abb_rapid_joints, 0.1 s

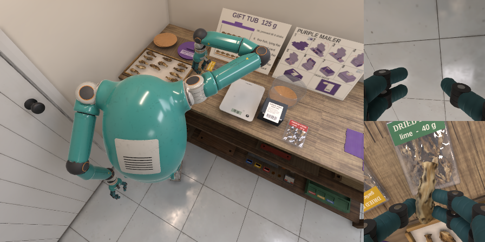R joints 109 96 -62 136 -78 91 116, 391 -269 866, 7 -6 -100, -66 75 -9, 14, tips 0 -16 145, 12 16 146, -12 15 147. L joints -33 13 -17 79 -164 30 -39, -250 251 340, -30 -11 -95, 77 -61 -17, 39, tips 0 29 146, 12 -28 146, -12 -28 146. Torso joints 325. Base. Camera -454 -212 1678, 51 4 -86, 4 -100 -3
T_ROB_R: MoveAbsJ [108.5,95.8,-61.7,136.2,-78.4,91.2,116.4], vmax, fine, tool0;
T_ROB_R: g_MoveTo 14.4;
T_ROB_R: Set_thumb [0.0,-16.0,145.2];
T_ROB_R: Set_index [11.5,15.7,146.3];
T_ROB_R: Set_middle [-11.5,15.3,146.8];
T_ROB_L: MoveAbsJ [-33.3,13.4,-16.8,78.5,-163.7,29.8,-39.2], vmax, fine, tool0;
T_ROB_L: g_MoveTo 39.4;
T_ROB_L: Set_thumb [0.0,28.7,145.8];
T_ROB_L: Set_index [11.5,-27.8,146.3];
T_ROB_L: Set_middle [-11.5,-27.8,146.3];
Set_torso [325.5];
Set_base [0.0,0.0,0.0];

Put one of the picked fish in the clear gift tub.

T_ROB_R: MoveAbsJ [105.1,107.6,-61.0,136.2,-78.1,90.2,109.8], vmax, fine, tool0;
T_ROB_R: g_MoveTo 0.1;
T_ROB_R: Set_thumb [0.0,-7.0,141.5];
T_ROB_R: Set_index [11.5,9.8,144.4];
T_ROB_R: Set_middle [-11.5,6.6,143.8];
T_ROB_L: MoveAbsJ [-33.2,13.4,-16.8,78.5,-163.6,29.9,-39.2], vmax, fine, tool0;
T_ROB_L: g_MoveTo 39.9;
T_ROB_L: Set_thumb [0.0,28.4,145.4];
T_ROB_L: Set_index [11.5,-28.1,146.4];
T_ROB_L: Set_middle [-11.5,-28.1,146.4];
Set_base [0.0,-0.1,0.0];
